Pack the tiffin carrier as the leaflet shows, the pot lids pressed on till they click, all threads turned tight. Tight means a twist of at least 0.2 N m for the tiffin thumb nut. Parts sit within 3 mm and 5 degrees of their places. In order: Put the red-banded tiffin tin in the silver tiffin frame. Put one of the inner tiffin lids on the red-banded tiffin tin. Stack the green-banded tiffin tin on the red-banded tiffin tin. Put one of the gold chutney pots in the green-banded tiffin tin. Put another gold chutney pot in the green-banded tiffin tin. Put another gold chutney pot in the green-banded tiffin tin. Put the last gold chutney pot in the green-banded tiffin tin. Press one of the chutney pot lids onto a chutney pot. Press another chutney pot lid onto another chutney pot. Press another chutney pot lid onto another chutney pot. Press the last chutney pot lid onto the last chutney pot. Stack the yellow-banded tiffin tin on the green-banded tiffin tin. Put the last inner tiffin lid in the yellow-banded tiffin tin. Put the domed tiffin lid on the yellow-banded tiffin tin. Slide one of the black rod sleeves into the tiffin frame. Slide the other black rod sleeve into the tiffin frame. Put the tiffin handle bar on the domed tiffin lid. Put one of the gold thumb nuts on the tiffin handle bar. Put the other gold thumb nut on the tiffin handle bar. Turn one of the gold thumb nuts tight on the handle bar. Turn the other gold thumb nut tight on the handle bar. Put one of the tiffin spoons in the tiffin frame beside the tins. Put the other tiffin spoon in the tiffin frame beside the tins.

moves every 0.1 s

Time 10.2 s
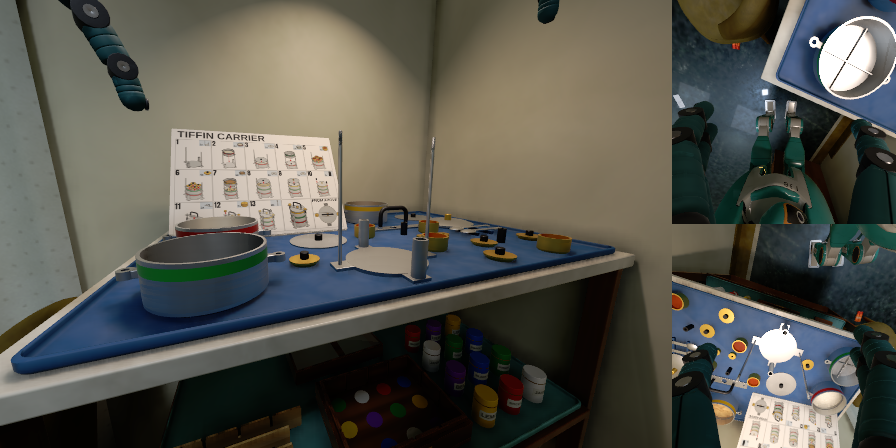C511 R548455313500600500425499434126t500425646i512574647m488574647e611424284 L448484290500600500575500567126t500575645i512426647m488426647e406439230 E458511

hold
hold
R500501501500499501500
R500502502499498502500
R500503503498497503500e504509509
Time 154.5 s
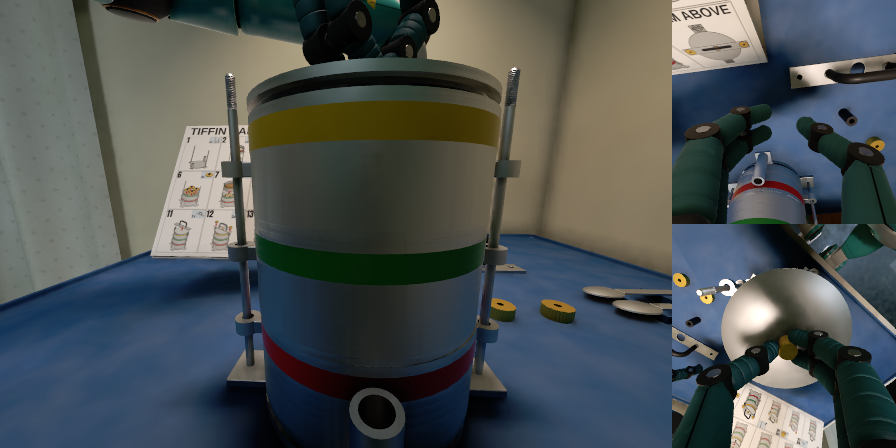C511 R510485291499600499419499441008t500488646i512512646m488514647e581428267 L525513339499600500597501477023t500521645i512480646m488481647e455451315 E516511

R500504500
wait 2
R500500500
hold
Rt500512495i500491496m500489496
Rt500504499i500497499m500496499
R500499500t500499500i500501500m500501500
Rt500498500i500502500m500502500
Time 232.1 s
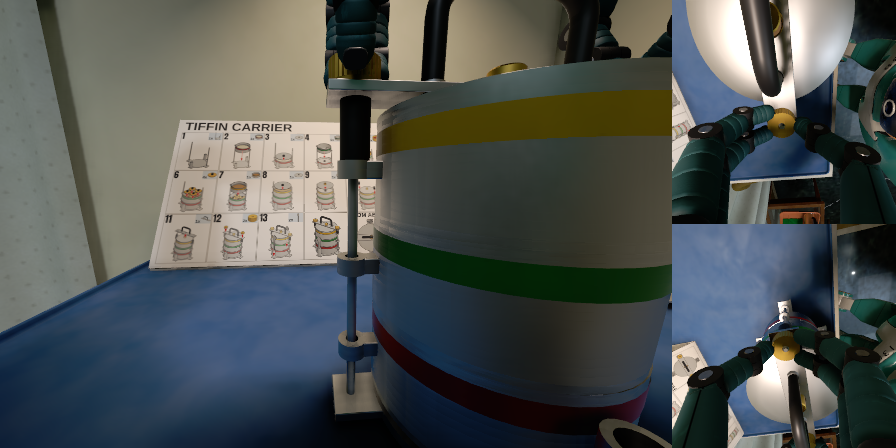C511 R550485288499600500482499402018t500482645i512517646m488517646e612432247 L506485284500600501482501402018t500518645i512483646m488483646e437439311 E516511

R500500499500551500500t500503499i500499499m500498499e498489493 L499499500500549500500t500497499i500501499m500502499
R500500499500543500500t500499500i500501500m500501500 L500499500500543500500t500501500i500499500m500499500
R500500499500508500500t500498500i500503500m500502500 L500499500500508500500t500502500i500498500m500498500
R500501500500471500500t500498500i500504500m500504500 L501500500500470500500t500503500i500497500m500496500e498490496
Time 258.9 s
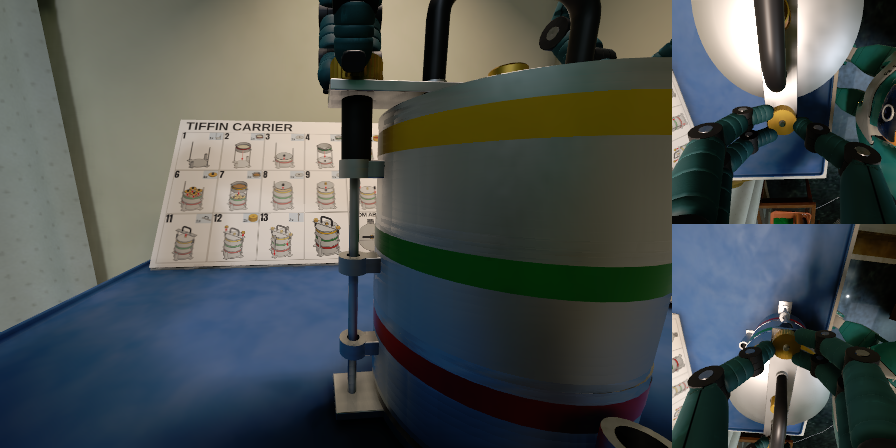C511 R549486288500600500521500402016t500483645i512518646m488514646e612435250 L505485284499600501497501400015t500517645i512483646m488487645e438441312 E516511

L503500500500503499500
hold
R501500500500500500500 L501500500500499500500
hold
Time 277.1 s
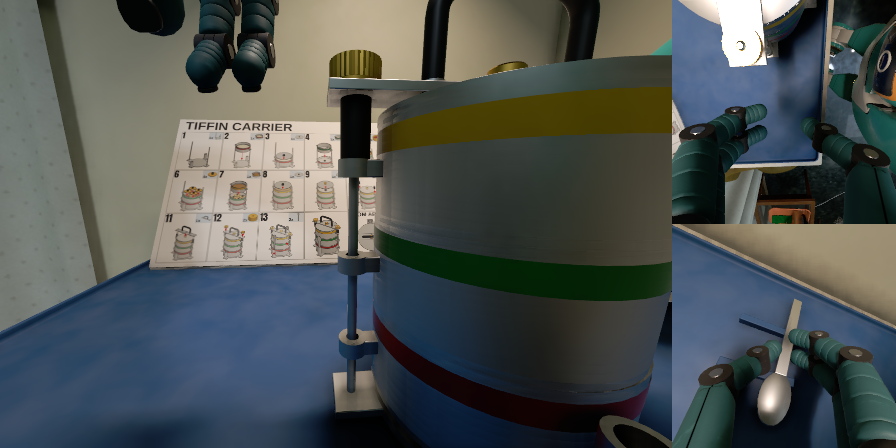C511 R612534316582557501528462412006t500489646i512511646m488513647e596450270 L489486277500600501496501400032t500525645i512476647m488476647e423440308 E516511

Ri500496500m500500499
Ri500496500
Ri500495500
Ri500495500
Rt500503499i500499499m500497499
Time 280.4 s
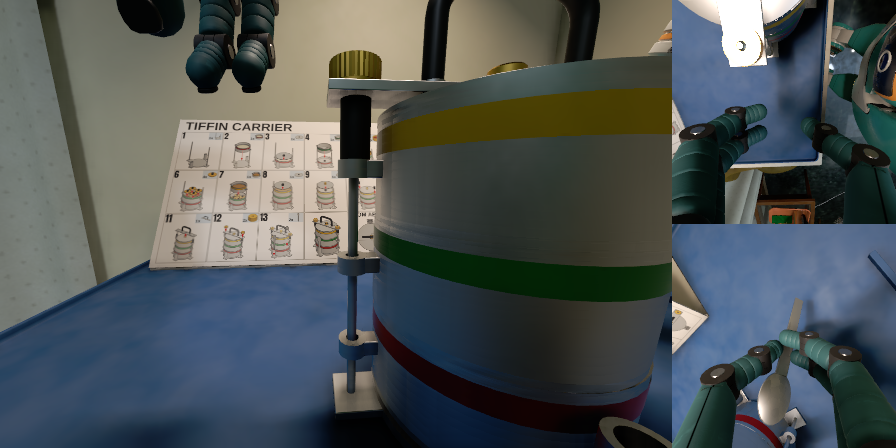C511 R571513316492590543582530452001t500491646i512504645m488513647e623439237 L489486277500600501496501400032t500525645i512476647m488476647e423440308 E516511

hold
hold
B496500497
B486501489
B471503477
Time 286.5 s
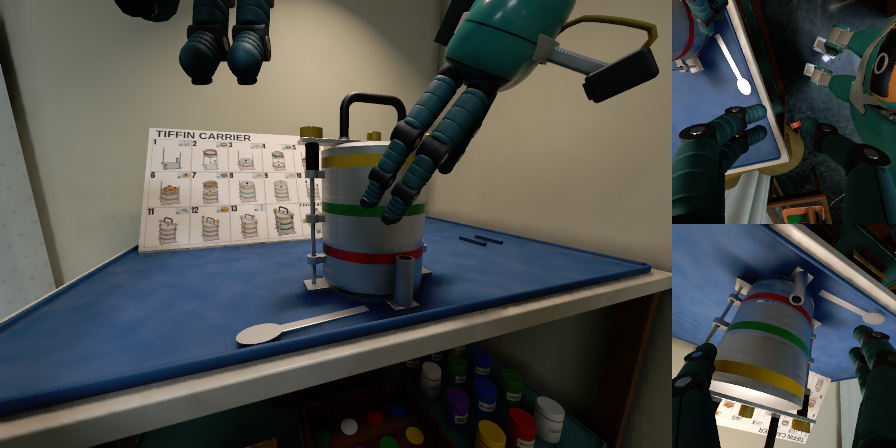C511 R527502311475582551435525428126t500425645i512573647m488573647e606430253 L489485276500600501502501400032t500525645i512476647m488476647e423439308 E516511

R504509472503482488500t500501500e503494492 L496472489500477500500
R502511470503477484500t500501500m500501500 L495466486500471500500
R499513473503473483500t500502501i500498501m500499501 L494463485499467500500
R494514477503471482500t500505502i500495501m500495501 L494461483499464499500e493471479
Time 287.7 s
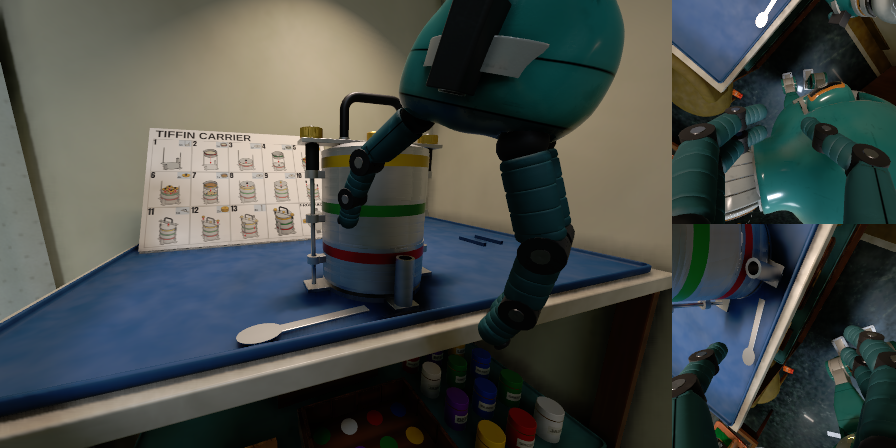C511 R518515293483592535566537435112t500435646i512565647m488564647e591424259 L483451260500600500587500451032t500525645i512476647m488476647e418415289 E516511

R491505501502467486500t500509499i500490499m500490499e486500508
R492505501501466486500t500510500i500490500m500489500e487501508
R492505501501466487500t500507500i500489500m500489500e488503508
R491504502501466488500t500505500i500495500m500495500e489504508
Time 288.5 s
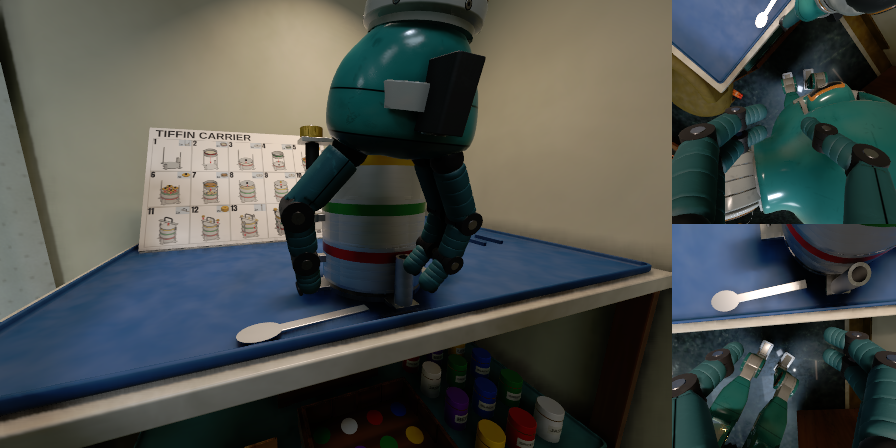C511 R511519294490597521595503532073t500453645i512543644m488543644e581427266 L483451260500600500587500451032t500525645i512476647m488476647e418415290 E516511

R491505504499465491500t500508494i500493494m500493494
R491505505499465491500t500507492i500495493m500495493
R490504506499465492500t500506492i500495493m500495493e487509509
R489504507498465493500i500496493m500496493
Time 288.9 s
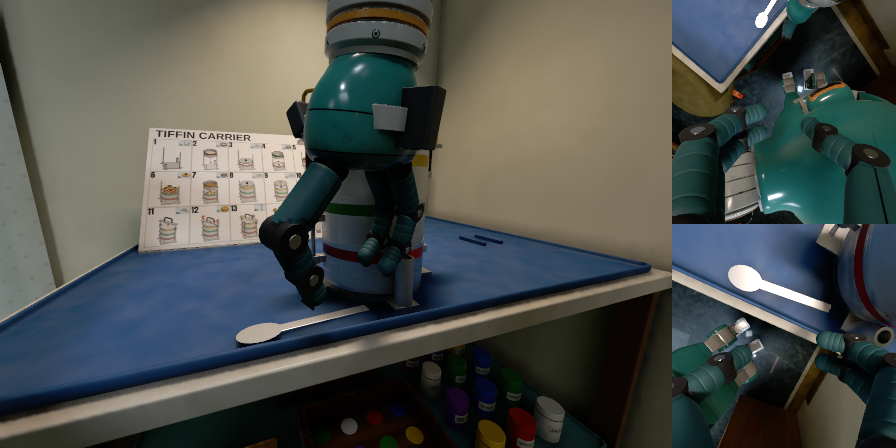C511 R506521297493599514566494575057t500462636i512536637m488536636e577432271 L483451260500600500587500451032t500525645i512476647m488476647e418415290 E516511

R490504508498465493500t500509492i500496493m500496493
R490505508498464494500t500508494i500495495m500496495
R489503510498464495500t500507495i500494497m500495497
R488504511497464495500t500505498m500495499
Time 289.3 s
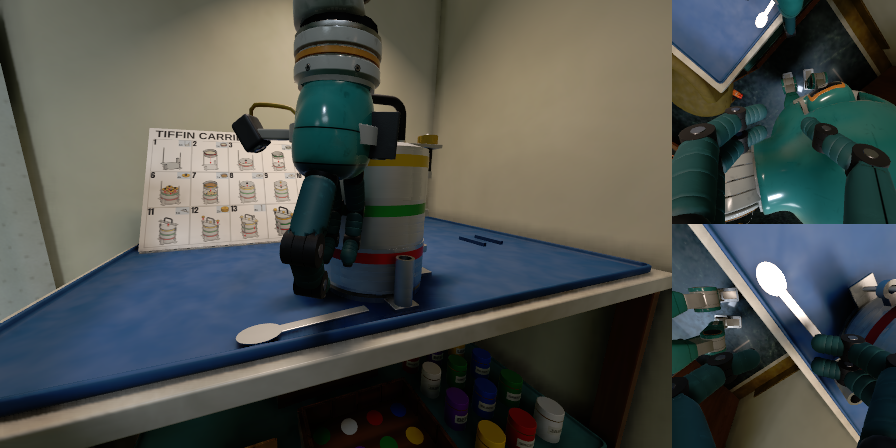C511 R502523300496600507518494598042t500471629i512530631m488531631e572439275 L483451260500600500587500451032t500525645i512476647m488476647e418415290 E516511

R488504511497465495500t500504500i500495500m500490500
R488504512497467496500t500505501i500495500m500495500e483512507
R489504512497470497500t500507501i500495500m500495500
R490503511497474498500t500503500i500495500m500495500
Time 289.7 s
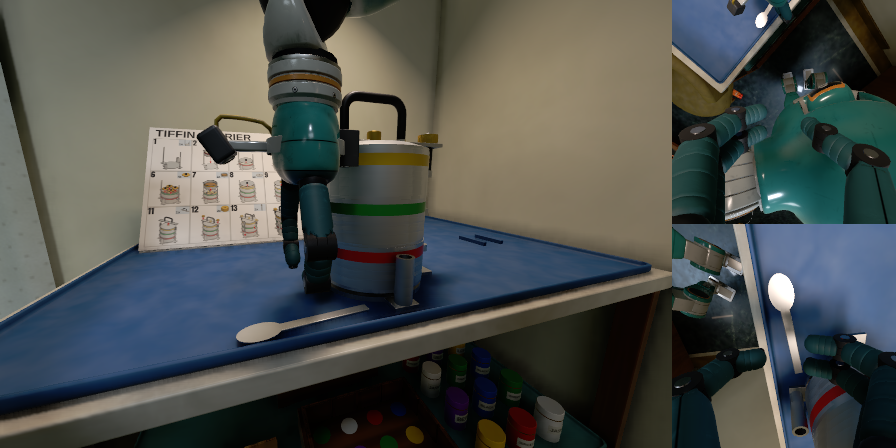C511 R498524305499600501476498597032t500476630i512525631m488524631e565445279 L483451260500600500587500451032t500525645i512476647m488476647e418415290 E516511

R493502507498482499500i500495500m500495500
R496501503500491500500t500501500i500495500m500495500
R499500501t500502500i500496500
Rt500501500i500499500m500499500
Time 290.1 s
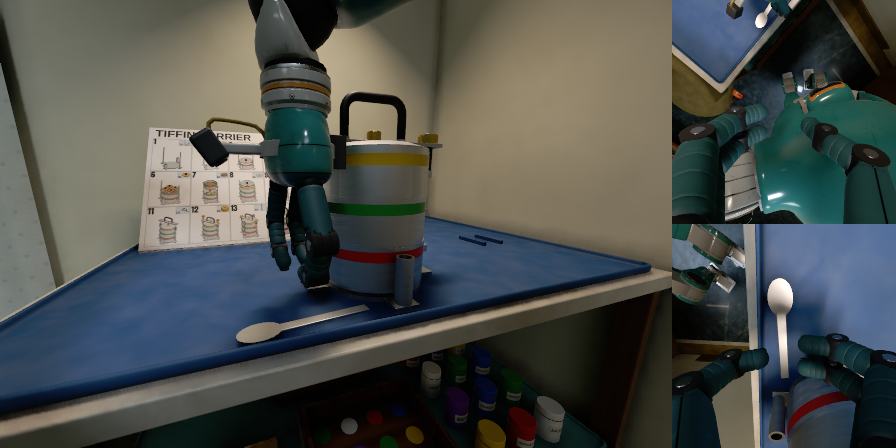C511 R496525307499600500460500591024t500478630i512520631m488519631e563447280 L483451260500600500587500451032t500525645i512476647m488476647e418414290 E516511

Rt500501499i500498499m500498499
R500507500500500499500t500499500i500499500m500499500
R500518500t500504498i500496499m500496499
R500525500t500503500i500498500m500499500
R500523500t500504499i500498499m500498499
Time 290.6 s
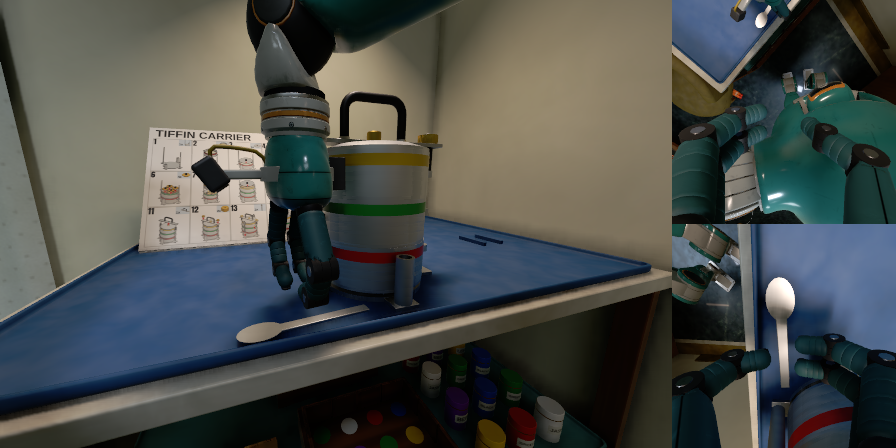C511 R496531307500600500460500591018t500481629i512517630m488516630e562451281 L483451260500600500587500451032t500525645i512476647m488476647e418415290 E516511

R500518500t500501501i500500501m500501501
R500513500
R500508500m500501501
hold
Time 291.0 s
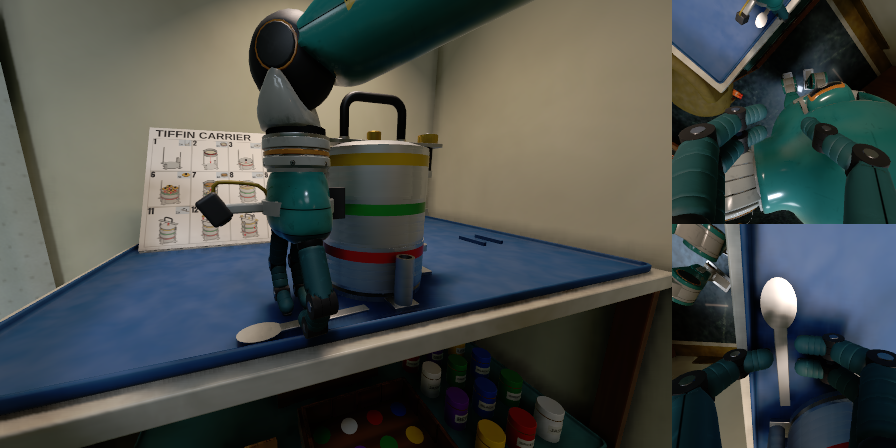C511 R496537307500600500460500591018t500482629i512517631m488517631e561454282 L483451260500600500587500451032t500525645i512476647m488476647e418415290 E516511

hold
R500495500
R499489500t500495501i500504500m500504500
R497483502502499501500t500487502i500512500m500513500
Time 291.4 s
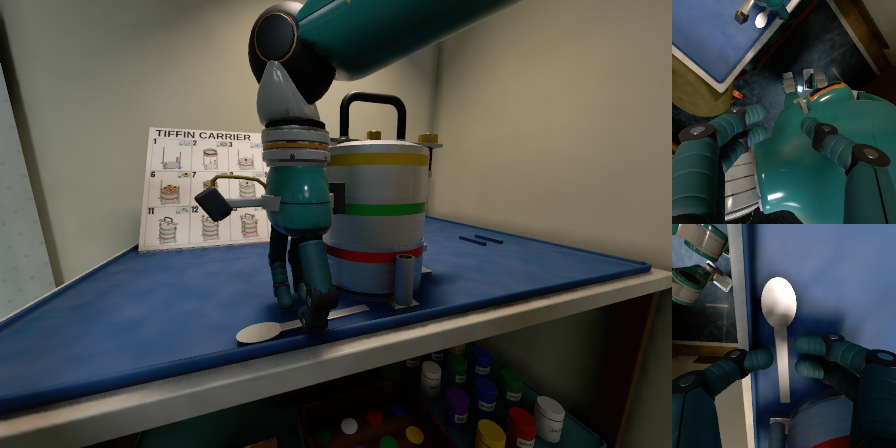C511 R496535307500600500460500592019t500482629i512517631m488517631e561453281 L483451260500600500587500451032t500525645i512476647m488476647e418415290 E516511

R494481504504499502500t500482504i500520507m500520507
R491484507t500483508i500516507m500515507
R489490508i500511507m500510507
R490497507i500506504m500506504
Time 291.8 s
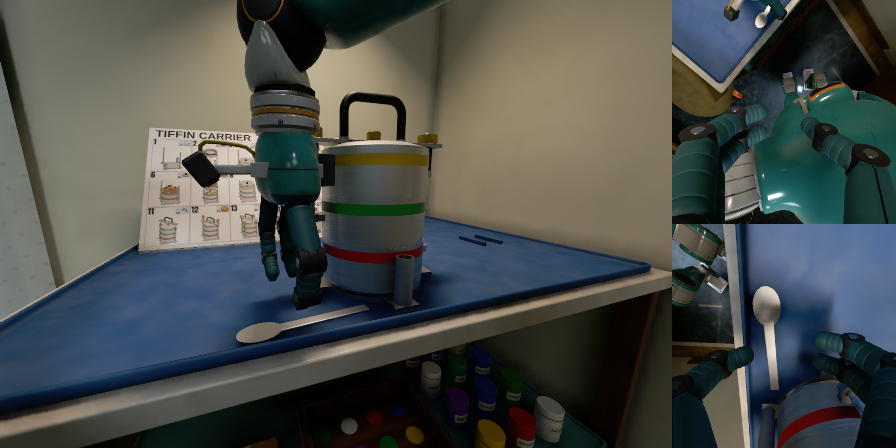C511 R492529309498600503459496591056t500462637i512536638m488535638e560450281 L483451260500600500587500451032t500525645i512476647m488476647e418415290 E516511

R494501505
R497502502e497498499
hold
hold
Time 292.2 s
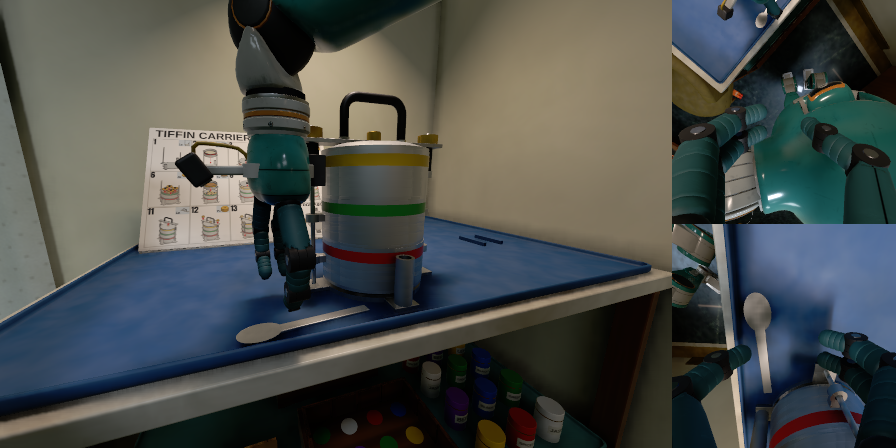C511 R491529311498600503459496591061t500461638i512539640m488539640e557450281 L483451260500600500587500451032t500525645i512476647m488476647e418415290 E516511

R500501500t500499501
R500501501t500496504i500503505m500504505
R499501504502500498500t500490507i500506506m500509507
R499502507503501495500i500508505m500507505
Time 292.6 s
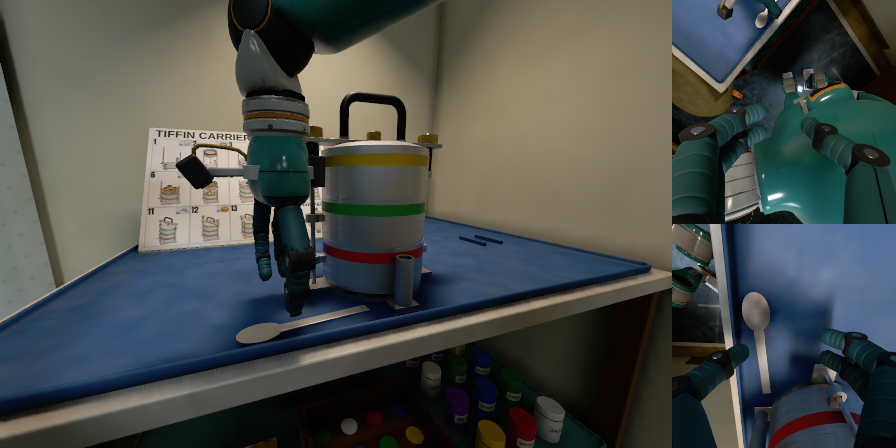C511 R491529311500600504459496591070t500457642i512543644m488544644e556450281 L483451260500600500587500451032t500525645i512476647m488476647e418415290 E516511

R499504505m500504502
R499507502 L500500500
R500506501
hold
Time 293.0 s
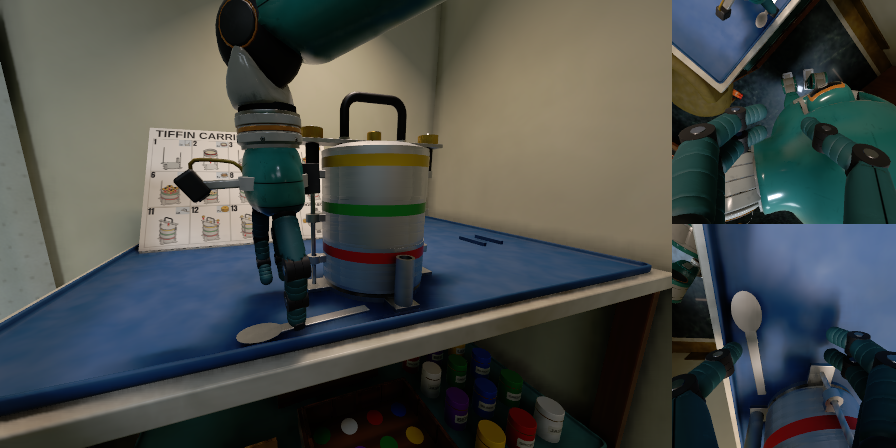C511 R490531313503600506460496591080t500450645i512548646m488547646e554451281 L483451260500600500587500451032t500525645i512476647m488476647e418415290 E516511

R500500500
hold
hold
R500502500
R500505500
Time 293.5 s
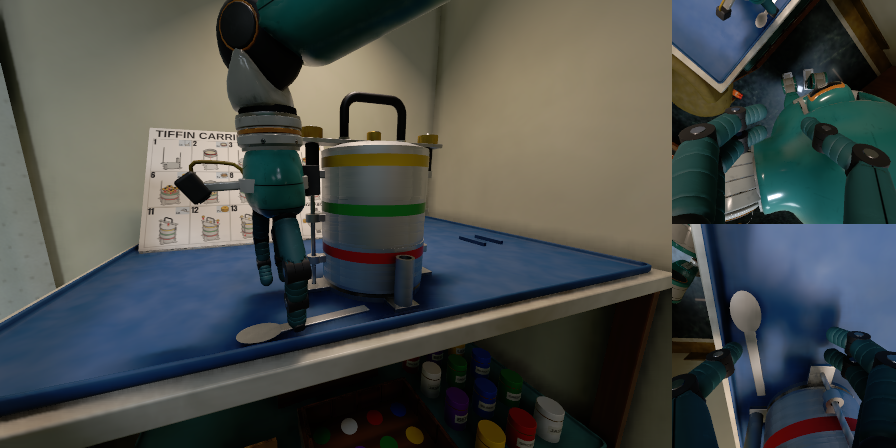C511 R490532313503600506460496591080t500451645i512548646m488547646e554451281 L483451260500600500587500451032t500525645i512476647m488476647e418415290 E516511

R500506499
R500505500
R500504500
R500503500
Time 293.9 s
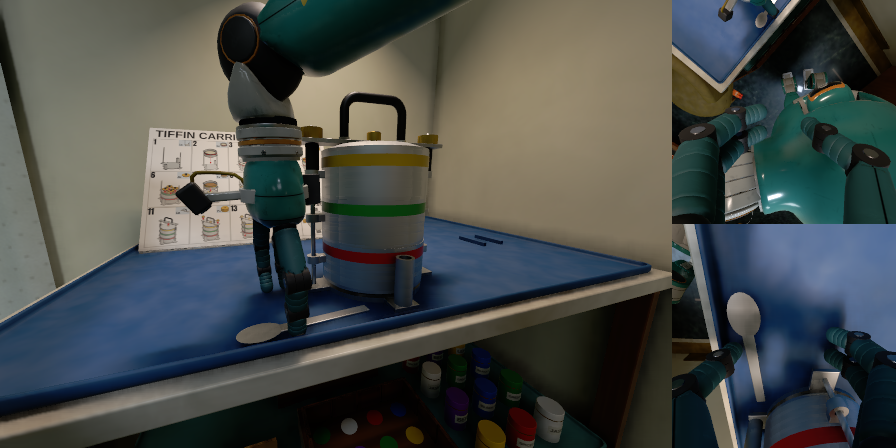C511 R490534313503600506460496591080t500451645i512548646m488547646e554453281 L483451260500600500587500451032t500525645i512476647m488476647e418415290 E516511

R500502500
R500500500
hold
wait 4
R497500501
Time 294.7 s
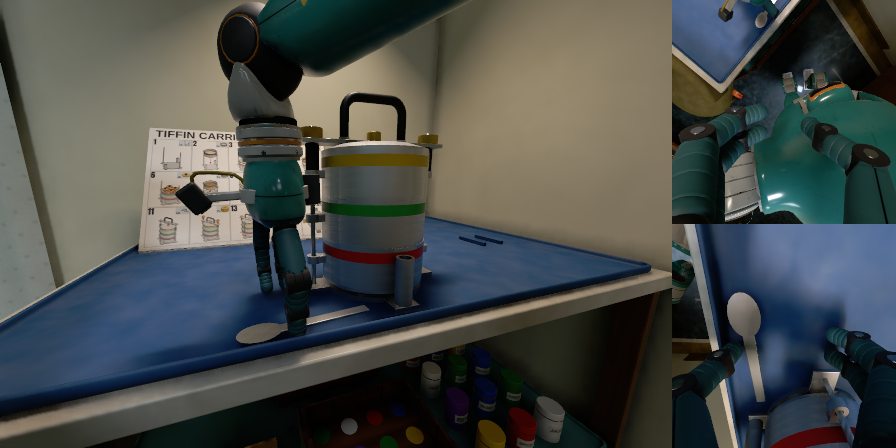C511 R490534313503600506460496591080t500451645i512548646m488547646e554453281 L483451260500600500587500451032t500525645i512476647m488476647e418415290 E516511

R495500502
R493500502
R492500503
R491500503
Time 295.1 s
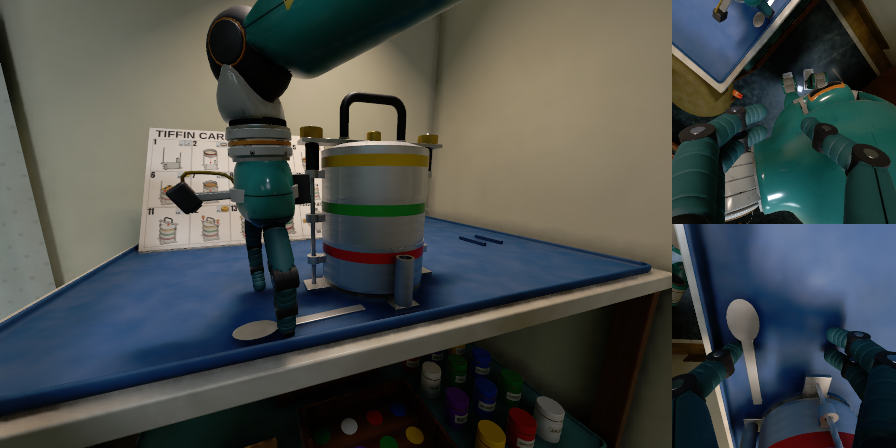C511 R487534314503600506460496591080t500451645i512548646m488547646e551454281 L483451260500600500587500451032t500525645i512476647m488476647e418415290 E516511

R490501503
R490500503
R490500503
R491500504
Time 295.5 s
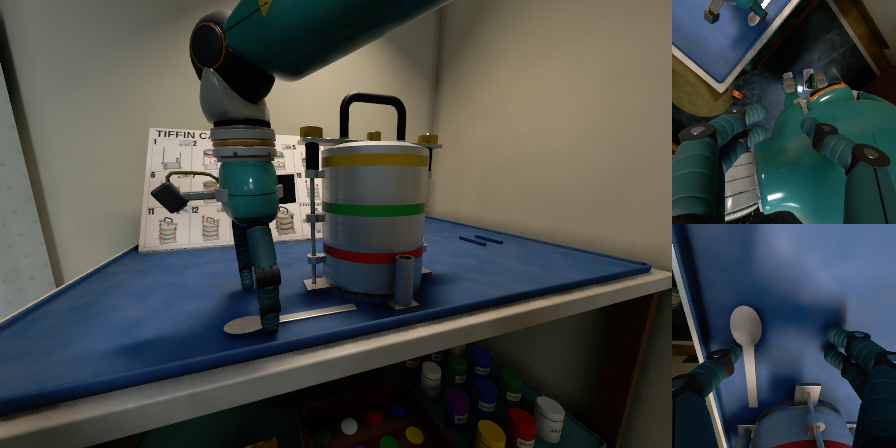C511 R483534315503600506459496591080t500450645i512548646m488547646e546455281 L483451260500600500587500451032t500525645i512476647m488476647e418415290 E516511

R491501504
R491500503
R490500503
R490500504
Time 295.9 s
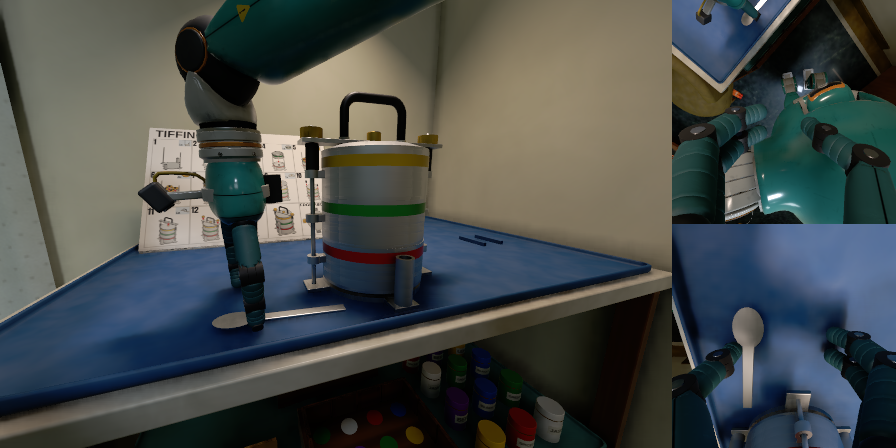C511 R479534317503600506459496591080t500450645i512548646m488547646e542457281 L483451260500600500587500451032t500525645i512476647m488476647e418415290 E516511

R490500503
R491500503
R493500502
R497497500
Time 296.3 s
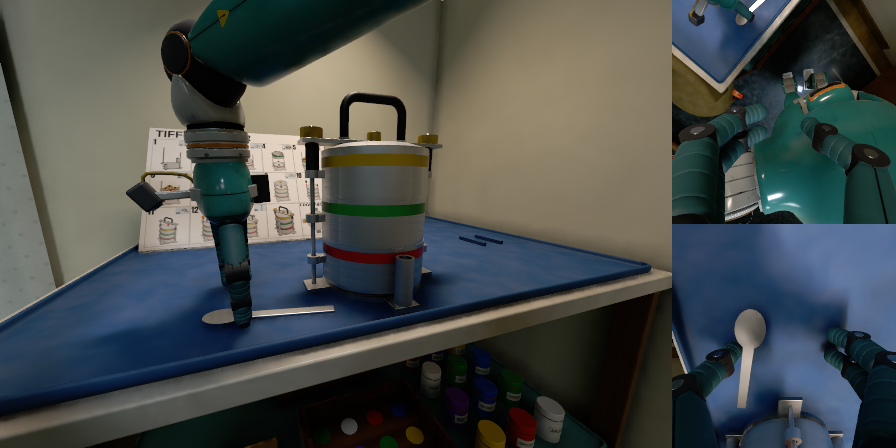C511 R476534318503600506459496591080t500450645i512548646m488547646e538458280 L483451260500600500587500451032t500525645i512476647m488476647e418415290 E516511

R500493498
R501484497
R502478497
R501484498
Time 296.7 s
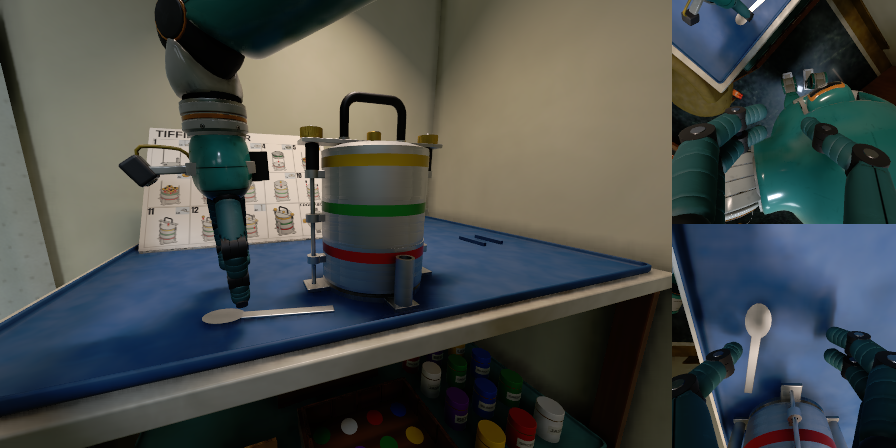C511 R476528317503600506460496591080t500451645i512548646m488547646e539454280 L483451260500600500587500451032t500525645i512476647m488476647e418415290 E516511

hold
hold
hold
R503501499499502500500t500508495i500491494m500491493
R505502497499504500500t500513490i500487489m500487488
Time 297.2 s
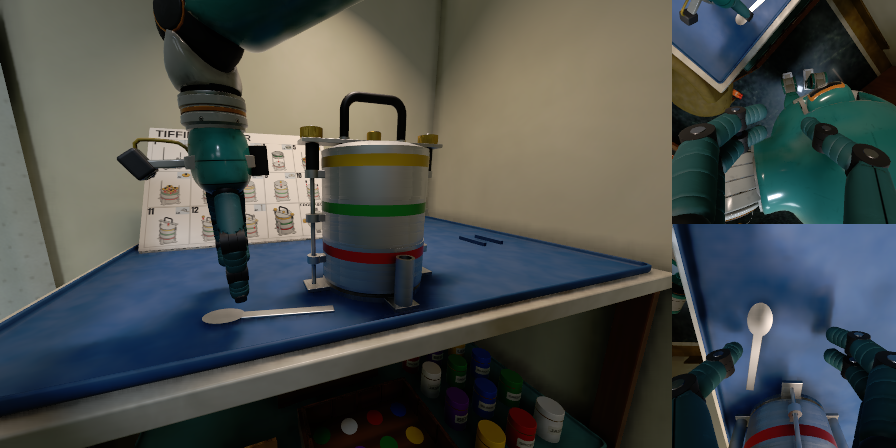C511 R476526317503600506460496591080t500451645i512548646m488547646e539454280 L483451260500600500587500451032t500525645i512476647m488476647e418415290 E516511

R507503497499505501500t500512488i500486485m500486485
R507503496499506501500t500512488i500489489m500489490
R508503495498507501500t500509492i500490494m500489495
R508503495498507501500i500490499m500490499
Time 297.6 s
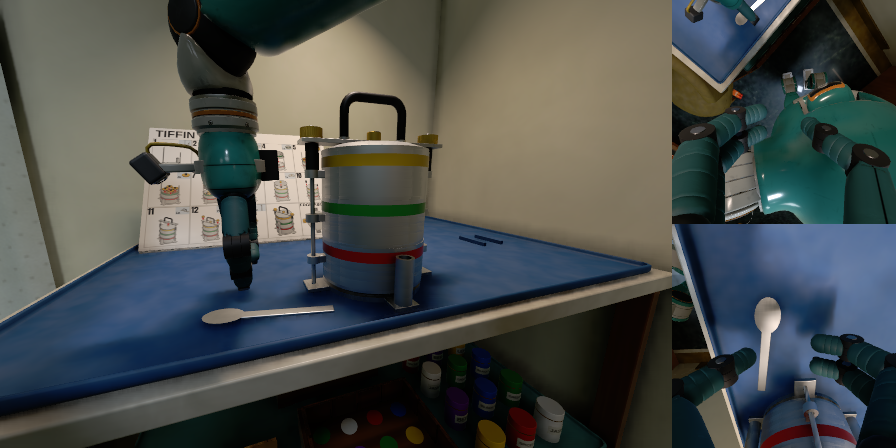C511 R479528315502600503469498595043t500469631i512529631m488529631e543453280 L483451260500600500587500451032t500525645i512476647m488476647e418415290 E516511

R509503495498507501500t500503499i500493500m500495500
R509503495498507501500t500504500i500495500m500495500
R508503495498507501500t500505501i500495500m500496500
R507503495499506501500t500503500i500499499m500500499
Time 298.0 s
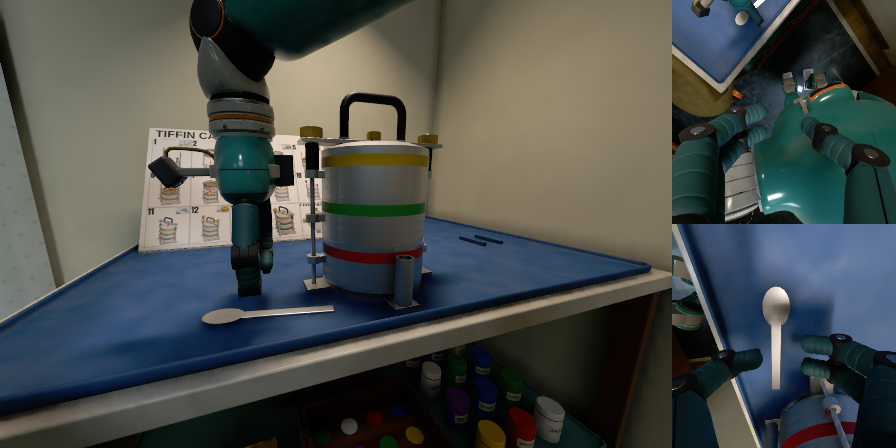C511 R483529312501600500479500598031t500474629i512522631m488521631e548453281 L483451260500600500587500451032t500525645i512476647m488476647e418415290 E516511

R507502496499505501500t500505498i500497498m500498498
R506502497499505501500t500502500i500499500m500498500
R503501498499503500500t500504500
R501501499t500504499i500496499m500497499
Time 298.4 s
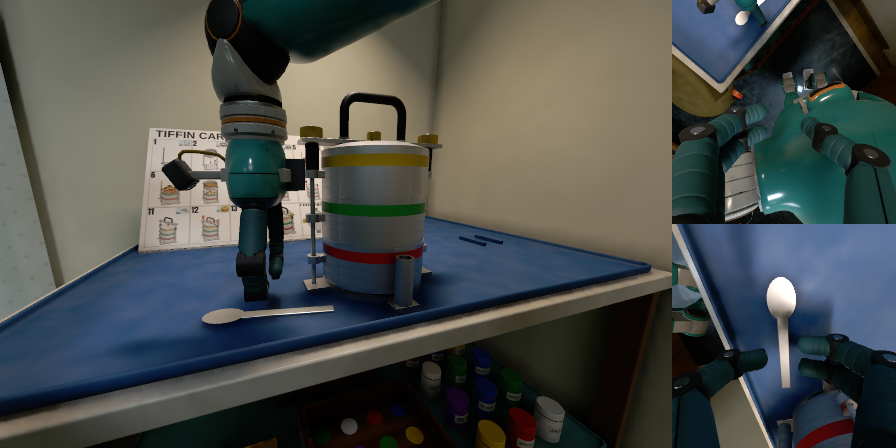C511 R485530311500600499486501599025t500478629i512520630m488520630e551453281 L483451260500600500587500451032t500525645i512476647m488476647e418415290 E516511

Rt500502500i500499500m500499500
Rt500503499i500497499m500497499
R500501500t500500501i500501501m500501501
R500509501e499502500
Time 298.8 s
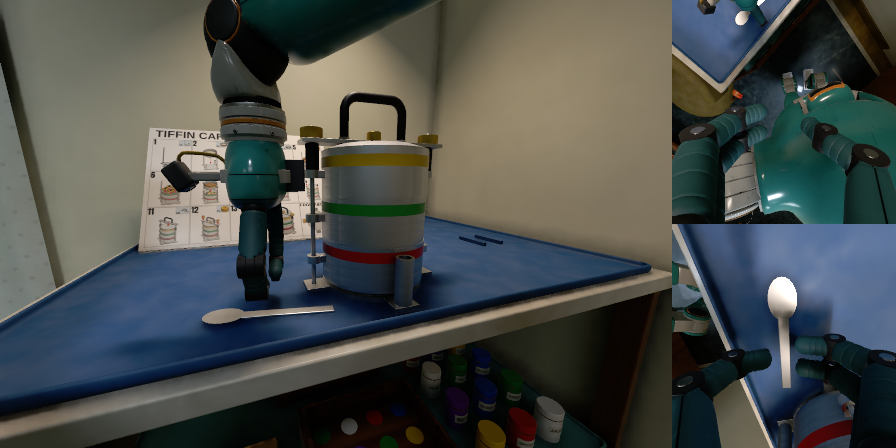C511 R485530311500600499485501599020t500481629i512517630m488517630e551453281 L483451260500600500587500451032t500525645i512476647m488476647e418415290 E516511

R499518501501500501500e498506501
R499518500
R500512500
R500507500
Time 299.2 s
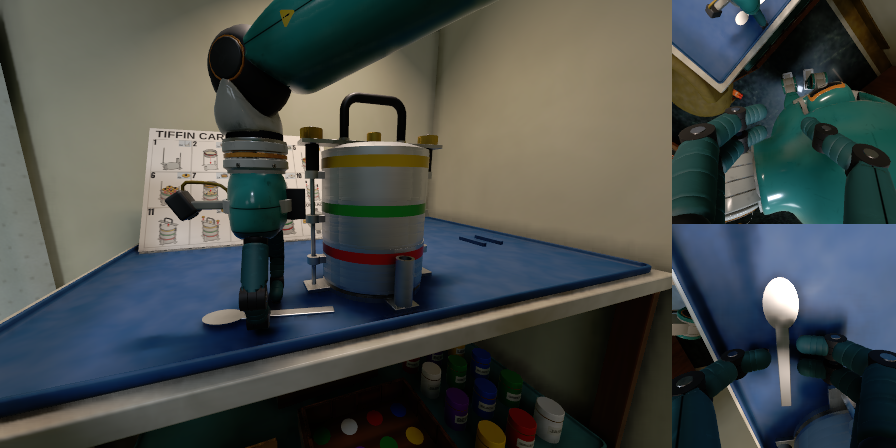C511 R485537311499600500485500599021t500480629i512518631m488519631e550456282 L483451260500600500587500451032t500525645i512476647m488476647e418415290 E516511

hold
R500500500
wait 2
R500500500
R500501500
hold
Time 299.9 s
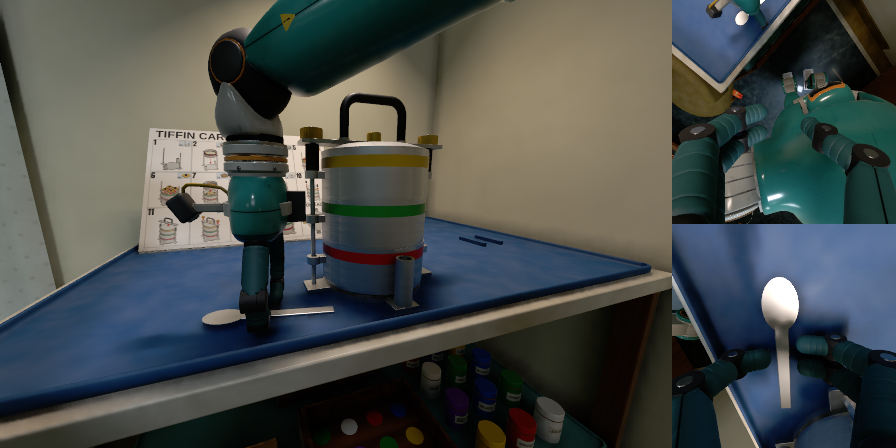C511 R485538311499600500485500599021t500480629i512518631m488519631e550457282 L483451260500600500587500451032t500525645i512476647m488476647e418415290 E516511

R500502500
hold
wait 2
Rt500505500i500495500m500495500
hold
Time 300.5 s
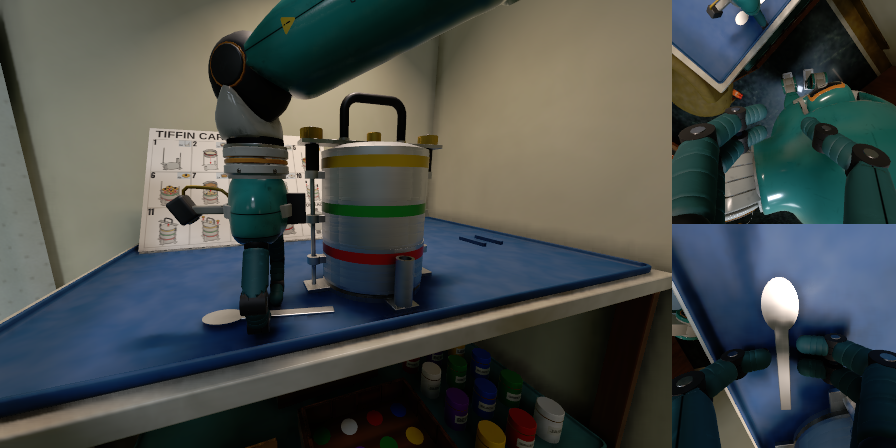C511 R485538311499600500485500599020t500481629i512518631m488518631e550457282 L483451260500600500587500451032t500525645i512476647m488476647e418415290 E516511

Ri500495500m500495500
Rt500503500i500495500m500495500
Rt500503500i500495500m500495500
Rt500503500i500495500m500495500
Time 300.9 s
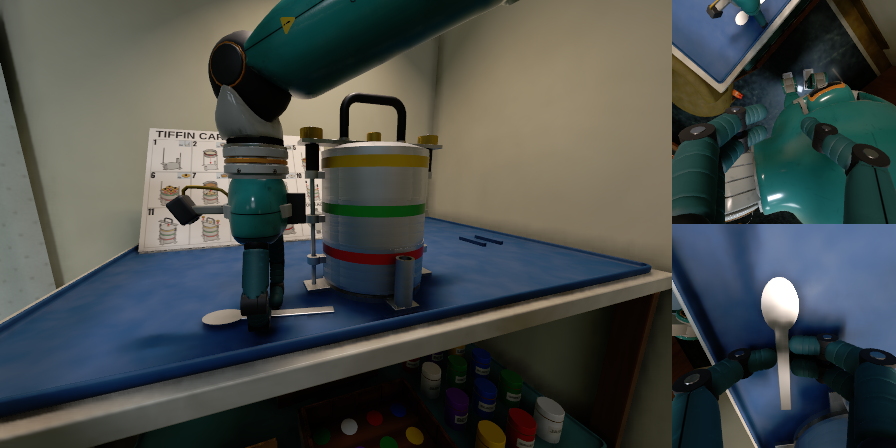C511 R485538311499600500485500599009t500486629i512512631m488512631e550457282 L483451260500600500587500451032t500525645i512476647m488476647e418415290 E516511

Rt500503500i500495500m500495500
Rt500499500i500499500m500495500
Rt500501499i500498499m500499499
R500501500t500503497i500497498m500498498
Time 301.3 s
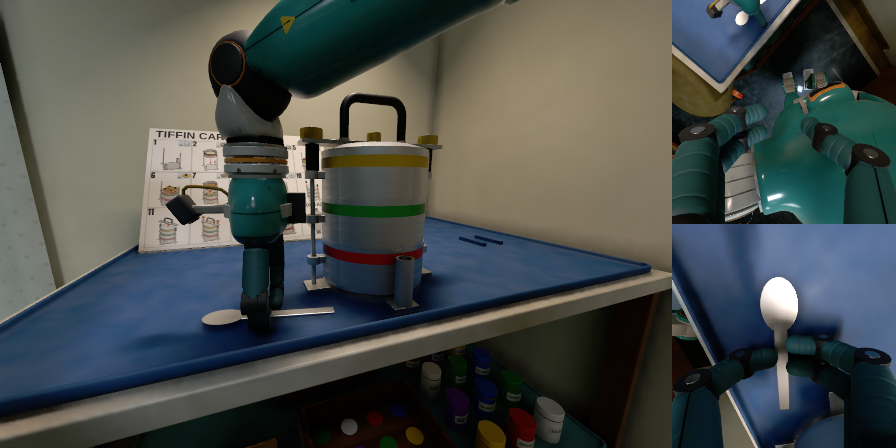C511 R485538311499600500485500599006t500486630i512509631m488509631e550457282 L483451260500600500587500451032t500525645i512476647m488476647e418415290 E516511

R500502500
Rt500505497i500497498m500497498
R500502500t500504498
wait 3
R500498500t500506497i500495498m500496498
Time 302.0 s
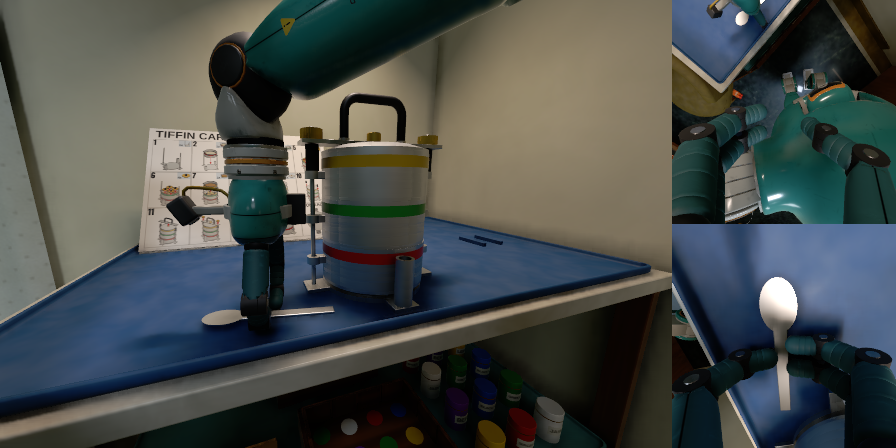C511 R485538311499600500485500599006t500486629i512509631m488509631e550457282 L483451260500600500587500451032t500525645i512476647m488476647e418415290 E516511

R500494500t500508496m500495497
R499490500i500494497
R499490500
R500490500
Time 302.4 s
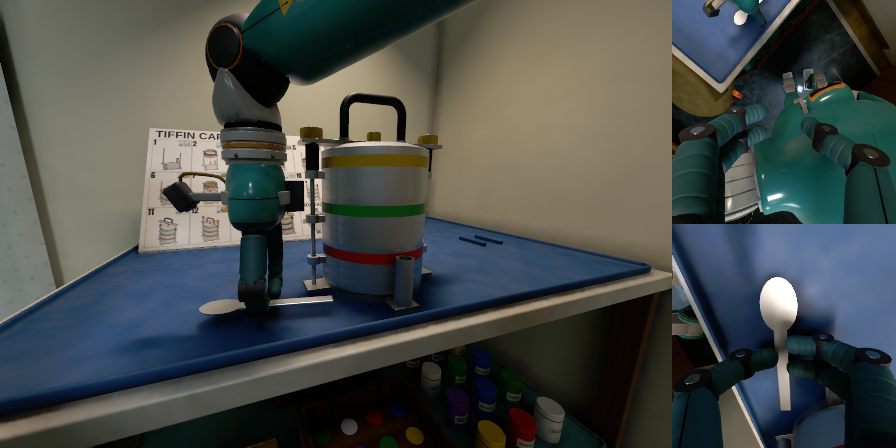C511 R485535311499600500485500599006t500486630i512509631m488509631e550455282 L483451260500600500587500451032t500525645i512476647m488476647e418415290 E516511

R501491500
hold
hold
hold
R487487499
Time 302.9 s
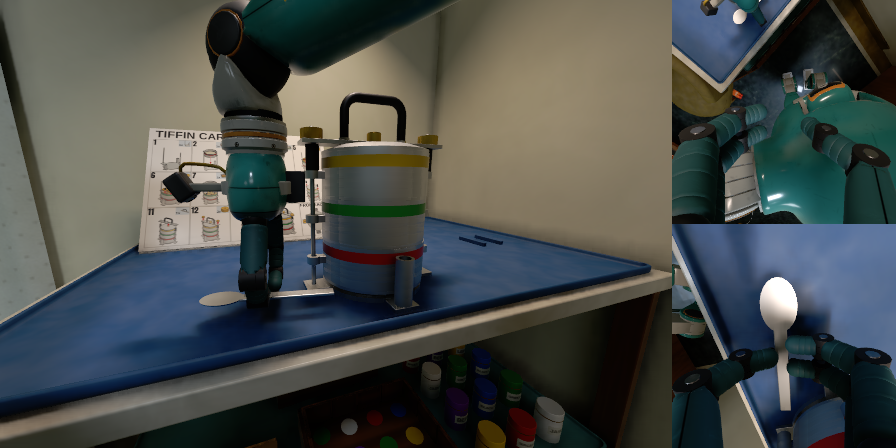C511 R485533311499600500485500599006t500486630i512509631m488509631e551454281 L483451260500600500587500451032t500525645i512476647m488476647e418415290 E516511

R473473497
R465464495
R464464495
R469469496
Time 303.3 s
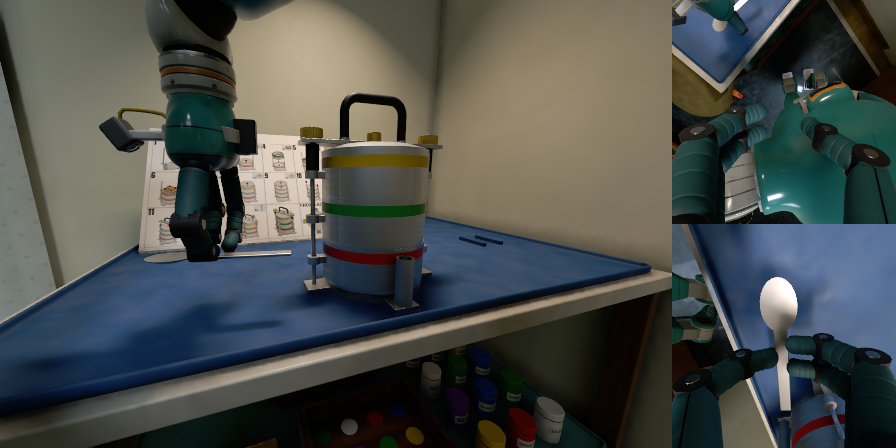C511 R472519310499600500485500599006t500486630i512509631m488509631e539449278 L483451260500600500587500451032t500525645i512476647m488476647e418415290 E516511

R477477497
R487487498
hold
hold
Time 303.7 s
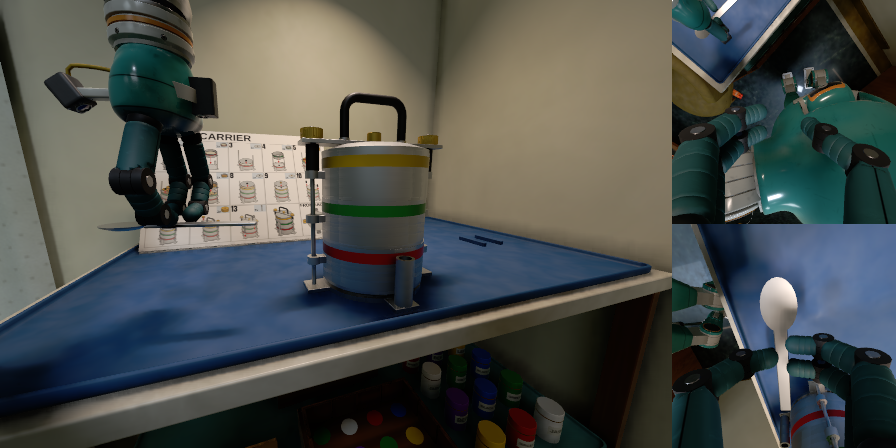C511 R465513309499600500485500599006t500486630i512509631m488509631e532448276 L483451260500600500587500451032t500525645i512476647m488476647e418415290 E516511

hold
B503499503
B512495510
B526489520
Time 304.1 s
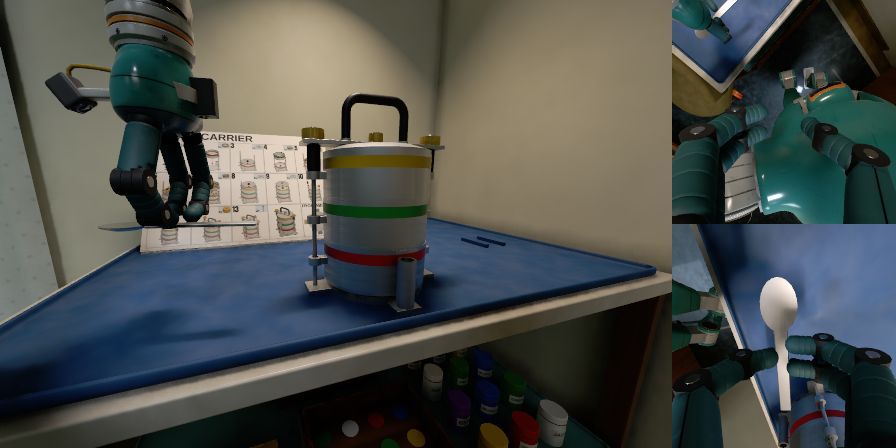C511 R465513309499600500485500599006t500486630i512509631m488509631e533448278 L483451260500600500587500451032t500525645i512476647m488476647e418415290 E516511

B539484530
R503501504 B549480537
B555478542
B556477543
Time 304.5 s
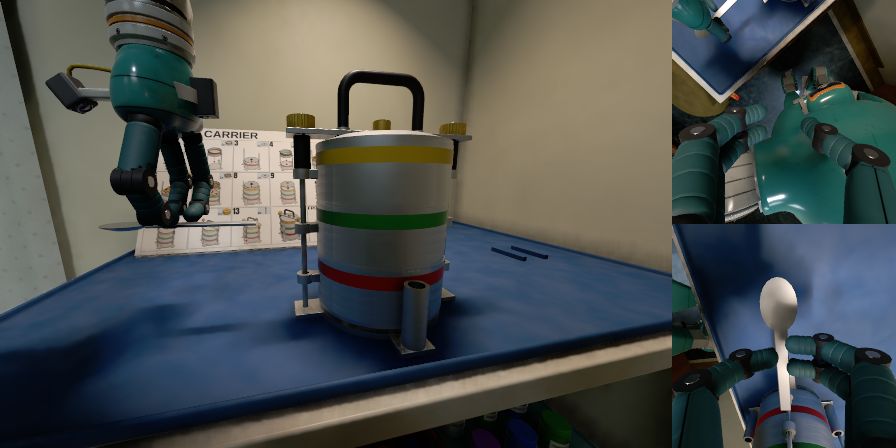C511 R465513309499600500485500599006t500486630i512509631m488509631e532447276 L483451260500600500587500451032t500525645i512476647m488476647e418415290 E516511

B554478542
B548481538
B539485531
B526489521
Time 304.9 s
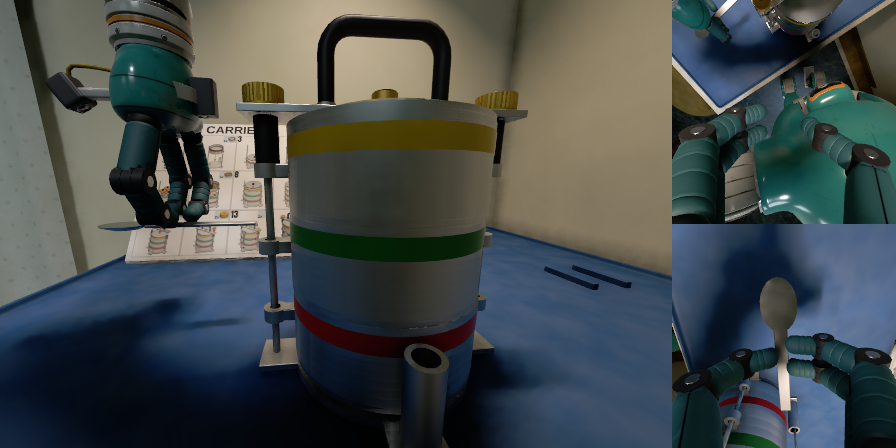C511 R465513309499600500485500599006t500486630i512509631m488509631e532447278 L483451260500600500587500451032t500525645i512476647m488476647e418415290 E516511

R498499498500500500500 B512495510
hold
hold
hold
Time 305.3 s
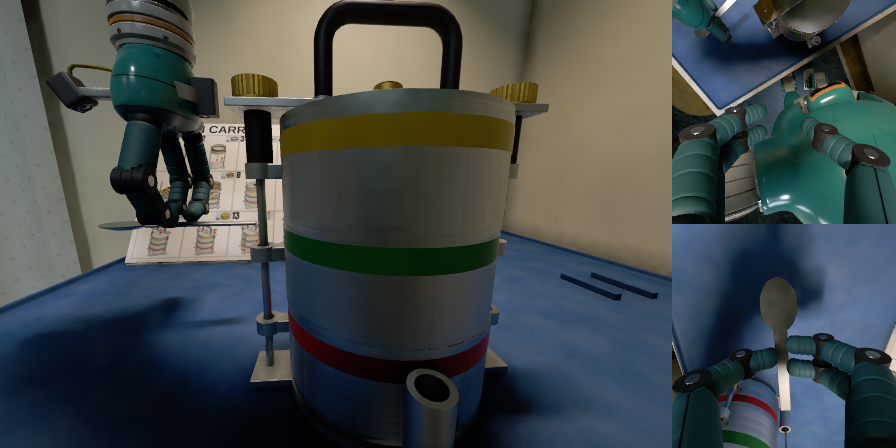C511 R465513309499600500485500599006t500486630i512509631m488509631e533448276 L483451260500600500587500451032t500525645i512476647m488476647e418415290 E516511

hold
hold
hold
hold
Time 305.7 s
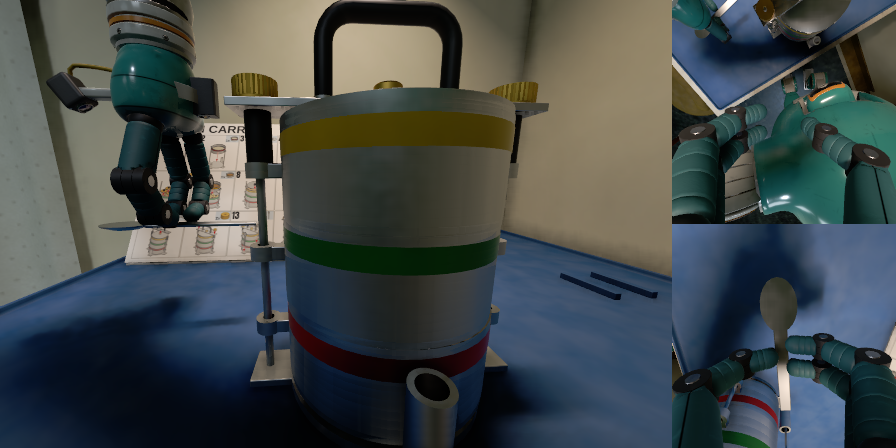C511 R465513309499600500485500599006t500486630i512509631m488509631e533448276 L483451260500600500587500451032t500525645i512476647m488476647e418415290 E516511

R515499510 L500494500500493500500
R532497521500501500500t500508495i500495498 L500488500500486500500
R543496528 L501485500500483500500
R544496528 L501486500500483500500
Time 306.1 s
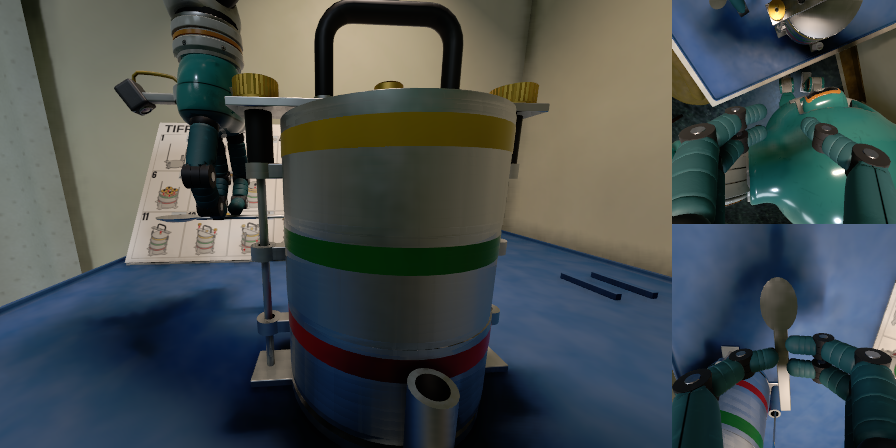C511 R477512316499600500486500599006t500487630i512510631m488510631e541447278 L483447260500600500594500466032t500525645i512476647m488476647e418413288 E516511

R545496528500501499500 L500486500500484500500
R546496528 L499485500500484500500e504497499
R548497525 L500486500500483500500
R550498522500501500500 L500487500500484500500
